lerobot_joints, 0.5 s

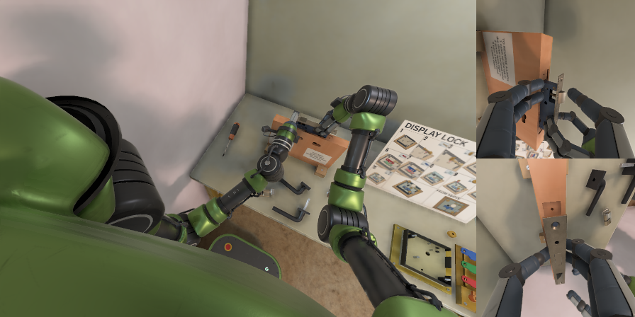R joints -12 30 96 9 -88 -158, 642 -35 231, -9 35 -93, -100 -1 9, 7, tips 0 -11 144, 12 14 146, -12 14 147. L joints -29 -6 116 -82 -29 -105, 603 61 244, 89 0 -45, 45 2 89, 36, tips 0 27 146, 12 -26 147, -12 -26 147. Torso joints 637. Base. Camera 93 30 825, 43 22 -88, 46 -89 0
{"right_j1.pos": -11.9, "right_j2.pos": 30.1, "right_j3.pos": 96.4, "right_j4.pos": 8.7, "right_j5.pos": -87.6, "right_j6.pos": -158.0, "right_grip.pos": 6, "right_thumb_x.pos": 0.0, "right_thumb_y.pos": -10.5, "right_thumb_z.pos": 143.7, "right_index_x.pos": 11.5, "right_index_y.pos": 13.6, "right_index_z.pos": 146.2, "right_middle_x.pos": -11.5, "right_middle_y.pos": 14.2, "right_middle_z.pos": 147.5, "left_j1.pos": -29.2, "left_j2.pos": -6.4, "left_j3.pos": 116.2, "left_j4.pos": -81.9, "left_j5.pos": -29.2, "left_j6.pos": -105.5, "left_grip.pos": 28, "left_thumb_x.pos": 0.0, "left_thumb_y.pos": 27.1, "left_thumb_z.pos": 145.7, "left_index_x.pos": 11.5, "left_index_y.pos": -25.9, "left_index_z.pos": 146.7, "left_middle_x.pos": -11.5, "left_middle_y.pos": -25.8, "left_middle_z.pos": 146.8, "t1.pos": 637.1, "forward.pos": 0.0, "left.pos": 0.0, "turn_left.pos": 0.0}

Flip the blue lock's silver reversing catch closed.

{"right_j1.pos": -11.8, "right_j2.pos": 30.2, "right_j3.pos": 96.5, "right_j4.pos": 8.9, "right_j5.pos": -87.7, "right_j6.pos": -158.0, "right_grip.pos": 0, "right_thumb_x.pos": 0.0, "right_thumb_y.pos": 16.0, "right_thumb_z.pos": 128.4, "right_index_x.pos": 11.5, "right_index_y.pos": -12.6, "right_index_z.pos": 132.6, "right_middle_x.pos": -11.5, "right_middle_y.pos": -11.5, "right_middle_z.pos": 134.9, "left_j1.pos": -27.4, "left_j2.pos": -3.3, "left_j3.pos": 113.5, "left_j4.pos": -76.7, "left_j5.pos": -25.6, "left_j6.pos": -117.8, "left_grip.pos": 28, "left_thumb_x.pos": 0.0, "left_thumb_y.pos": 27.3, "left_thumb_z.pos": 145.9, "left_index_x.pos": 11.5, "left_index_y.pos": -26.0, "left_index_z.pos": 146.7, "left_middle_x.pos": -11.5, "left_middle_y.pos": -25.9, "left_middle_z.pos": 146.7, "t1.pos": 637.2, "forward.pos": 0.1, "left.pos": 0.0, "turn_left.pos": 0.0}
